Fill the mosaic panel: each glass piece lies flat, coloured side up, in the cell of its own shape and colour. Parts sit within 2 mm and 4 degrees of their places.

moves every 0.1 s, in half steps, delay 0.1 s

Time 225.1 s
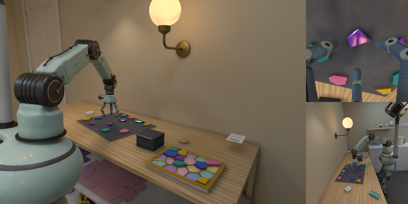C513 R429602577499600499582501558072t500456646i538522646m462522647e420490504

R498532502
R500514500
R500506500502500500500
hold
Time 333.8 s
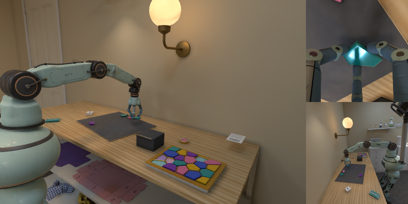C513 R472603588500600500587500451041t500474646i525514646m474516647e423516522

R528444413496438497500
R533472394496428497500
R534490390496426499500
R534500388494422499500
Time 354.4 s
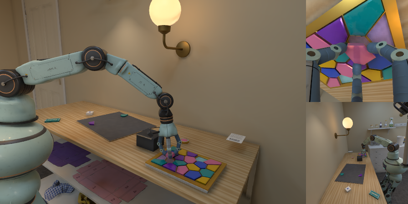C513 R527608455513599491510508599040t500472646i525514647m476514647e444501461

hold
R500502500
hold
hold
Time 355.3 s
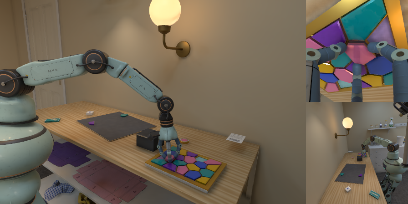C513 R527611454513599491510508599042t500471646i526515647m475514647e445504461

R500482500
R500462500t500494501m493504500
R495444505500504500500t500498500
R474430522500514500500
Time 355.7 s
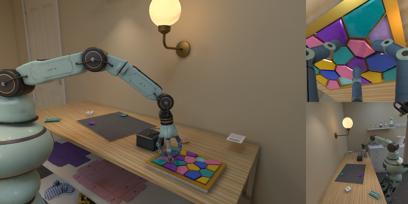C513 R527607454513599491510508599062t500461646i534519647m466520647e444501461

R452426545500524500500
R430450568500538498500
R412480583500552498500
R407496588500558498500
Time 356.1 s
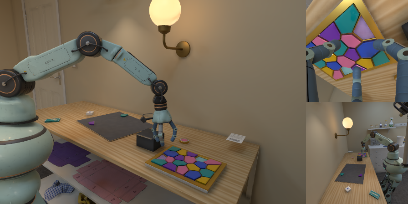C513 R517593463513599489528507596064t500460646i535520647m465520647e436484467

R407500590502558498500
R407502590503558496500
R407500590503560496500
R407500590502560498500
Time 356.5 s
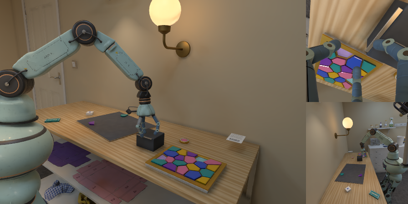C513 R497593483510598485567505574064t500460646i535520647m465520647e427473479

R407502588504560499500
R407502590504560499500
R405500590505560497500
R407500588505558497500
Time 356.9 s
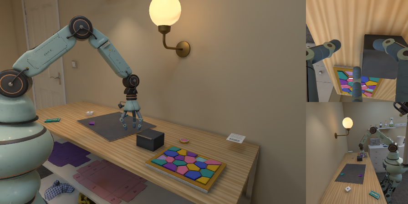C513 R476592502505599484593502538064t500460646i535520647m465520647e418467490

R407500588507558497500
R407502590506560499500
R407502590506560499500
R407500588507558497500
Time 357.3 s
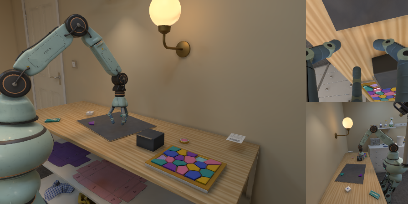C513 R452593524500599486599498488064t500460646i535520647m465520647e406463502

R405500590509560497500
R409500589509558497500
R407500590509560497500
R407500588509558497500
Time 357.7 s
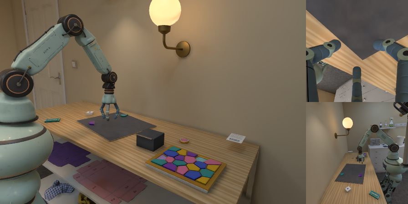C513 R434592542499599490587496451064t500460646i535520647m465520647e398461508

R405500590509558497500
R405502590509556497500
R407506588509552497500
R412520583508540499500
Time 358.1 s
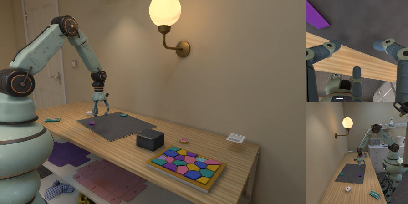C513 R413592561499600496558497419064t500460646i535520647m465520647e387462516

R419536576506526499500
R445554554502512500500
R471564530502504500500
R490554511
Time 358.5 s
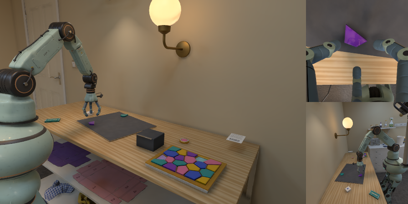C513 R396600577500600499539499408064t500460646i535520647m465520647e380468527

R500534502
R502516500
hold
hold
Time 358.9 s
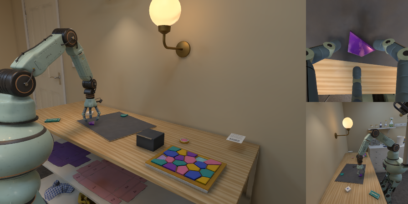C513 R395609579500600500539500408064t500460646i535520647m465520647e380474531

hold
R500514498t500505500i495497499m505497499
R500526498
R500532498i495497500m505497500
R500526500t500505500i496498500m504498500
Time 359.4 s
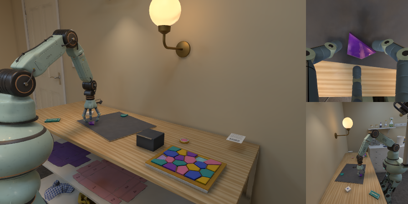C513 R395611578500600500539500408057t500464646i532518646m468518646e381476532

R500516500i496498500m504498500
Rt500504500i496498500m504498500
Rt500505500i496498500m504498500
Ri496498500m504498500
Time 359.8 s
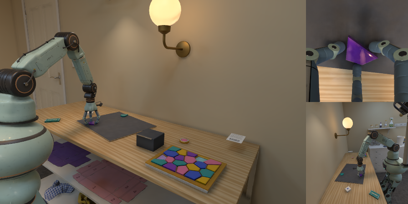C513 R395615578500600500539500408047t500468646i527516646m473516646e381479534

Rt500504500i496498500m504498500
Rt500505500i496498500m504498500
Rt500501500i499499500m501499500
Rt500503499i495497498m505497498
Rt500506497i491494496m509495496
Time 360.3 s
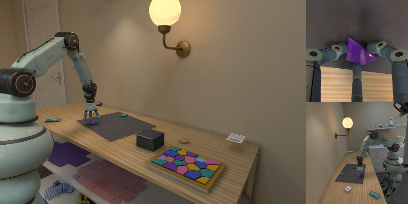C513 R395615578500600500539500408039t500473647i524514647m476514647e381478534

Rt500509497i489493495m512494495
Rt500508497
Rm510495496
R500496500
R500480500
R502456498
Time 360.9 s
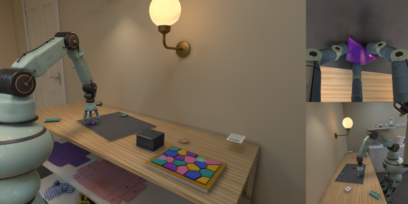C513 R395615578500600500539500408037t500474646i523513646m477513646e381478534

R505426495500496500500
R512406488498490500500
R539418462498476500500
R567444436498462500500
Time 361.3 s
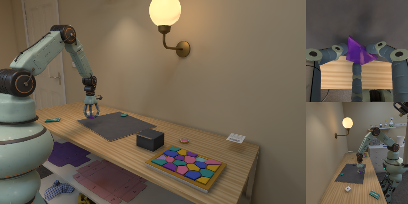C513 R396600577500600500542500409037t500474646i523513646m477513646e380468526

R584472420496456501500
R590492415496452499500
R591500413496448499500
R591500413496446499500
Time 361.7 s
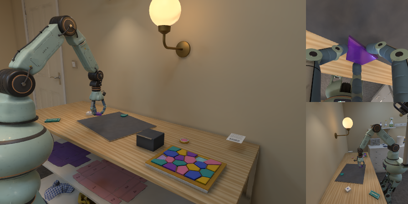C513 R413592561500600499569499427037t500474646i523513646m477513646e387461515

R591500413496448499500
R591500413494448499500
R591500413494448499500i489495496m510495496
R593500413496448499500
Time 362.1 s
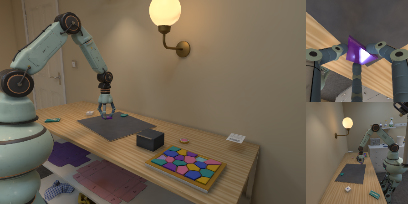C513 R436592539501600496594498465037t500474646i523513646m477513646e400460504

R590500415496448501500
R591500413494446501500
R591500413494448499500
R590500415496448499500
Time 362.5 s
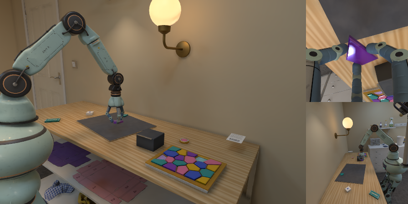C513 R456592520502600494600499504037t500474646i523514646m477513646e410462494

R591500413494448501500
R591500413494448501500
R590500415494448501500
R593500413494448501500
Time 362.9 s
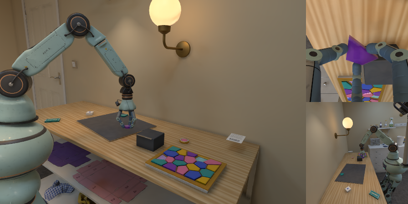C513 R474593503503600492593500537037t500474646i523514646m477513646e417465487

R593500413493448503500
R591500413493448503500
R591500413495450503500
R588504417496454501500m511496496
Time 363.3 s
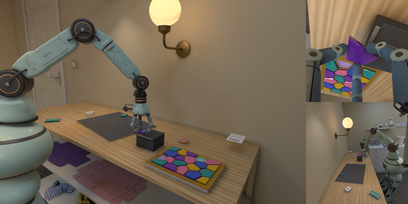C513 R494593484504599490571504570037t500474646i523514646m477513646e427472478

R588514419496464501500
R581528424496476501500
R557544446
R535554469
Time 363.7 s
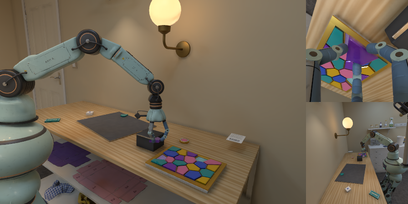C513 R513596465504599489549508587037t500474646i523514646m477513646e437486468

R516546486
R505532497
R500516502500500498500
hold
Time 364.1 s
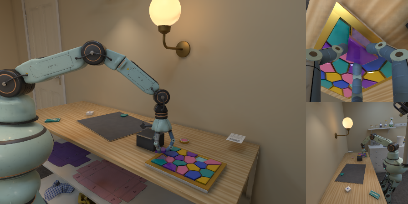C513 R518605461505599488549508587037t500474646i523514646m477513646e442496466

R500500502
hold
hold
R500508500496498497500
R500516500494498497500
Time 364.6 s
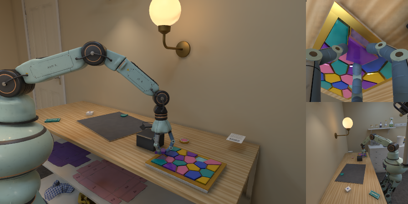C513 R518606461506599488548508587037t500474646i523514646m477513646e442496466

R500520502
R500518500
R500512500
hold
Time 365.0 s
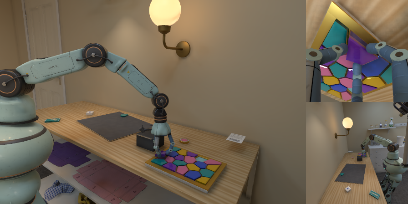C513 R518610461506599486548509587037t500474646i523514646m477513646e442498467

R500498500
hold
Rt500505498i492496497m508497497
R500502500t500502499i497499499m503499499
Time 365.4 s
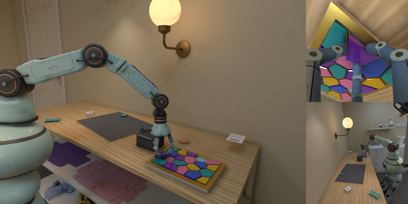C513 R518610461507599486548509587037t500474646i523514646m477513646e442498467

R500502500498502500500t500499500i501501500m499501500
R500502500t500497500i503502500m497502500
R500500500500500500500t500495500i504502500m496502500
R500494500t500483500i515508500m485508500
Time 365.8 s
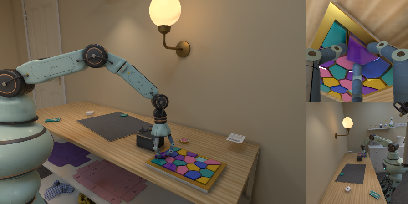C513 R518611461507599486549509587043t500471646i526515646m475515646e443498467

R498484498t500473500i523513500m477513500
R498466500t500465500i531518500m469518500
R497448506t500462500i534519500m466520500
R488432524500502500500t500472500i522513500m478513500
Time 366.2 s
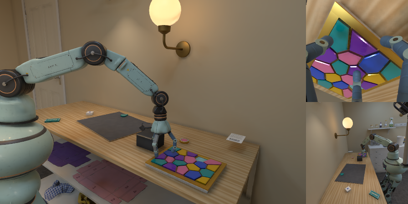C513 R517603461507599486549509587114t500435647i556533648m444532648e441493467

R474428551502506500500t500485500i515508499m485509499
R461448579502510500500t500494500
R451478602504512501500t500497500
R448496609504514501500
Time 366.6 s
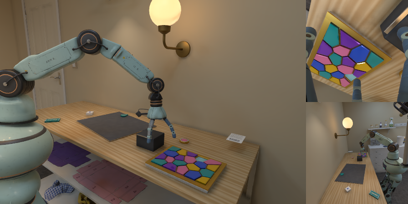C513 R511593474507599487553508584142t500418647i571540647m430541647e435484472

R446498611504514501500t500500499
R446500609506514501500t500501500
R448500609506514501500
R448500609504514501500
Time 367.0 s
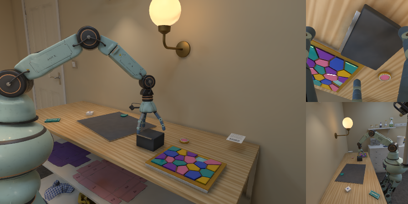C513 R499593499505599489562505578142t500418646i571541647m429541647e429478484

R446500609504514501500
R447500607506512501500
R448500609506512501500
R448500609506514501500
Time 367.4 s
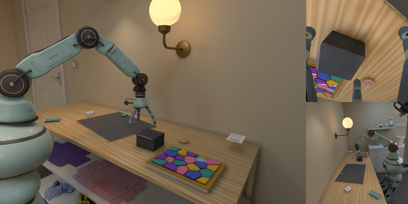C513 R487592523504600492570503571142t500418647i571541647m429541647e423477496

R448500609506514501500
R446500611506514501500
R447500607506514501500
R446500609506512501500
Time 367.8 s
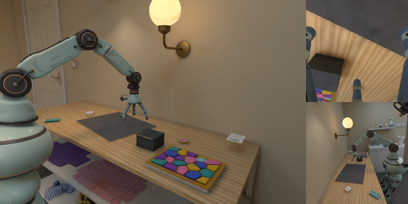C513 R475592547503600494577501563142t500418647i571541647m429541647e417478507

R448500611506512501500
R448500609504514503500
R448500609506514501500
R446502609506514501500
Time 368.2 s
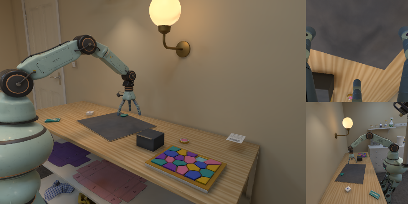C513 R464592572502600497583500555142t500418647i571541647m429541647e412484518

R446500611506514501500
R446504611506512501500
R449510607506510501500
R454530598504508503500
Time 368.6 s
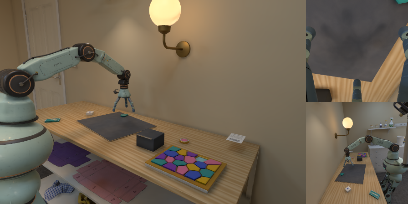C513 R450593599501600501589499546142t500418647i571541647m429541647e404497532

R461550583502506502500
R476564551
R490564523
R499550506
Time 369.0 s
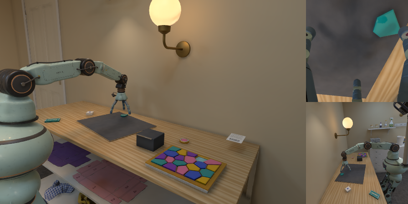C513 R444606611500600501590500543142t500418647i571541647m429541647e402518539

R502530500502500498500
R502514500
hold
R500500500
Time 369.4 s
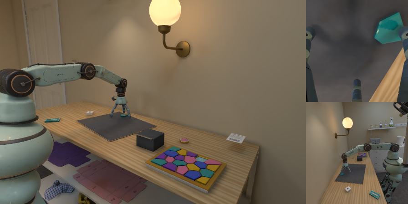C513 R444610611501600502590499543142t500418647i571541647m429541647e402520539

hold
Rt500492496i505504497m494503497
Ri506504497
Rt500492496i506504497m494503497
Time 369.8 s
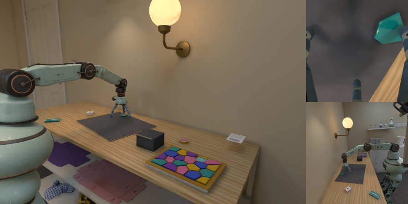C513 R444610611501600502590499543142t500414645i573542646m427542646e402520539

Rt500492495i506503496m494503496
Rt500492495i506503496m494503496
Rt500492495i506503496m494503496
Rt500492494i506503496m494504496
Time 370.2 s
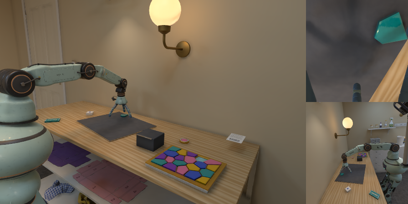C513 R444610611501600502590499543142t500403638i581547641m419546641e402520539

Rt500493495i506503496m494504496
Ri505503496m495504496
Ri505503496m494503496
Ri504503496m495503496
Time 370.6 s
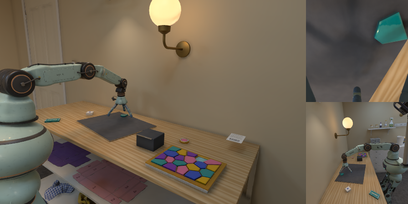C513 R444610611501600502590499543142t500397634i587550637m414550637e402520539

Ri503502497
hold
R500502500
R500516500
R500530500
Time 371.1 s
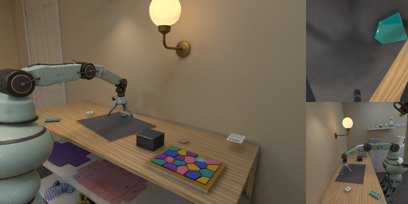C513 R444610611501600502590499543142t500396634i590552634m409552634e402520539

R500536500
R498534498
R498520488
R498506475
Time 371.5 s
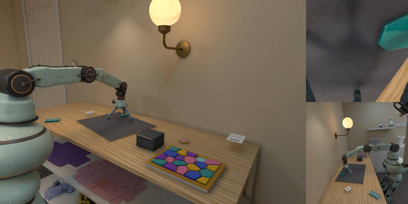C513 R444618611501600502590499543142t500396634i590552634m409553634e402524539

R499498467
R497500467i499500501
R497500467i500500501
R497500467500500502500
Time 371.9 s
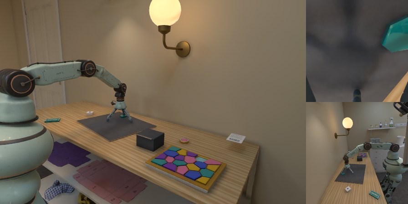C513 R444618605501600502590498543142t500396633i591552633m409553634e403515538

R497500469
R497500469i499500500
R497500469i502501498
R497500467i502501498
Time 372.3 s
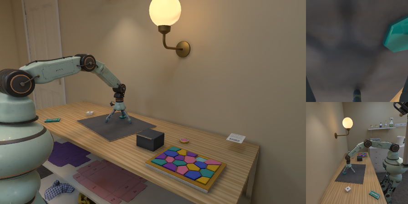C513 R443618597500600502590499543142t500396633i591553633m409553634e404505535

R499500467
R498498471i499499500
R499492484i499499501
R499484496i498499502
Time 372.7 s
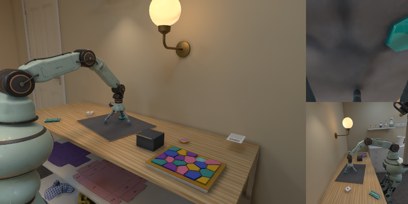C513 R443618591500600502590499543142t500396633i593554631m409553634e404501533

R500476502i498499502
R499476504
R500484502
hold
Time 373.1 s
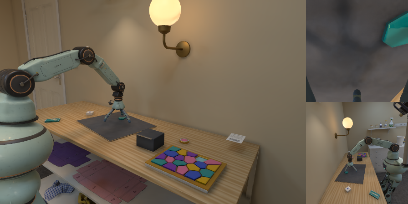C513 R442614591500600502590499543142t500396633i591552633m409553634e404497532

hold
hold
R501490508t500526512i470483513m530483513
R501482516500498500500t500534513
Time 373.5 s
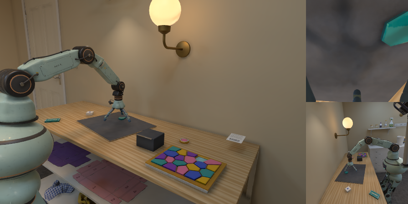C513 R443613591500600502590499543142t500397634i590552634m410552634e404497532

R500484524500494500500m526485510
R502492529500490500500i485491502m515491502
R503496531498488500500t500505501i488493501m512493501
R503496531498488500500t500503500i489494500m511494500
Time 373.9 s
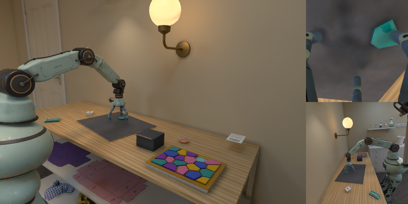C513 R443610597500600502588499548122t500430646i559534646m441534646e403499533

R501496531500486500500i489494500m511494500
R502498529500486500500t500503500i490494500m510494500
R502498529500488500500t500506500i490494500m510494500
R502498529500490502500t500510500i495497500m504497500
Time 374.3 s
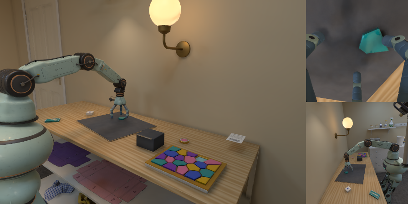C513 R443609603500600501582500557100t500433647i546527647m454527646e403506536

R500498522500492502500t500512500i496498500m504497500
R501498518500494500500t500512500i498499500
R502498512t500511500
R501500508t500499500i496498500m504498500
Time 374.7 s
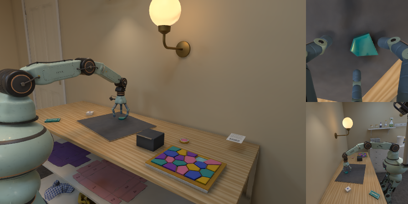C513 R443608608499600500579500561083t500447647i542524647m458524647e402513538

Rt500503500i491495499m509495499
Ri498499500m502499500
Rt500508499i496497499m504498499
Rt500501500i503502501m497502501
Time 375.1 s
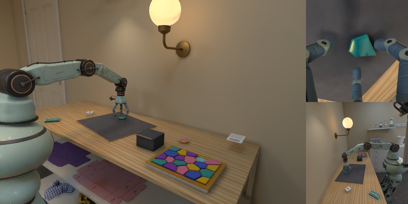C513 R443608609499600500579500561072t500452647i536521646m463521646e402515538

R502502502500498500500t500505500i496498500m504498500
R503508507498494500500t500505500
R505516509498490500500t500505500
R503522509500490500500t500505500i496497500m504498500
